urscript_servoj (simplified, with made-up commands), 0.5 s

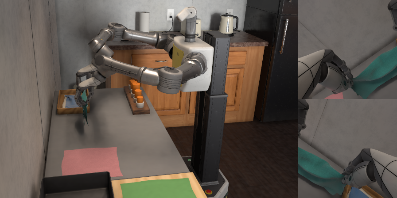R joints 101 26 -81 77 -117 74 -102, 689 101 184, 9 0 -100, 100 1 9, 0, tips 18 47 135, 26 58 136, 5 52 135, -11 51 131. L joints 71 73 -58 97 -114 65 -135, 691 293 184, 9 0 -100, -100 0 -9, 0, tips 17 -43 134, 24 -57 133, 5 -53 130, -11 -73 132. Torso joints 641. Base. Camera 729 1896 853, -21 -90 -38, -98 21 3
right: servoj([1.7631, 0.4489, -1.4121, 1.3479, -2.0492, 1.2959, -1.7792])
right: rq_move(255)
right: set_thumb([0.018, 0.047, 0.135])
right: set_index([0.026, 0.058, 0.136])
right: set_middle([0.005, 0.052, 0.135])
right: set_ring([-0.011, 0.051, 0.131])
left: servoj([1.2394, 1.2681, -1.0108, 1.6976, -1.9965, 1.1258, -2.3510])
left: rq_move(255)
left: set_thumb([0.017, -0.043, 0.134])
left: set_index([0.024, -0.057, 0.133])
left: set_middle([0.005, -0.053, 0.130])
left: set_ring([-0.011, -0.073, 0.132])
set_torso([0.641])
set_base([0.000, 0.000, 0.0000])

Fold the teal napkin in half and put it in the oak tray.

right: servoj([1.7356, 0.6264, -1.4251, 1.5021, -2.0464, 1.2702, -1.7950])
right: set_thumb([0.024, 0.087, 0.112])
right: set_index([0.019, 0.032, 0.125])
right: set_middle([0.006, 0.041, 0.128])
right: set_ring([-0.011, 0.051, 0.132])
left: servoj([1.3108, 1.1346, -1.0277, 1.7290, -2.0799, 1.2343, -2.2048])
left: set_thumb([0.019, -0.047, 0.132])
left: set_index([0.024, -0.052, 0.131])
left: set_middle([0.005, -0.052, 0.129])
left: set_ring([-0.011, -0.072, 0.132])
set_base([0.000, 0.000, -0.0003])
